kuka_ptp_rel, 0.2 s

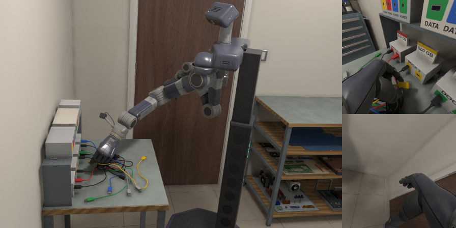R joints 27 5 -3 128 14 -98 -17, 390 -279 133, 0 0 -100, 100 0 0, 96, tips 15 -12 123, 21 106 124, 4 106 125, -13 107 122, -28 104 102. L joints -18 57 101 89 -43 -35 26, 467 539 54, 51 10 -85, 18 -98 0, 3, tips 12 -34 124, 20 -58 126, 7 -45 62, -10 -43 56, -22 -42 51. Torso joints 661. Base. Camera -224 1760 834, 26 -90 -36, -95 -30 8

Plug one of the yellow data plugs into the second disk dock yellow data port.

L: PTP_REL {A1 1.08, A2 5.90, A3 5.76, A4 -4.28, A5 -14.60, A6 9.89, A7 13.73}
L: GRIP(0.0)
L: SET_thumb({thumb_x 1.9, thumb_y 0.2, thumb_z -0.3})
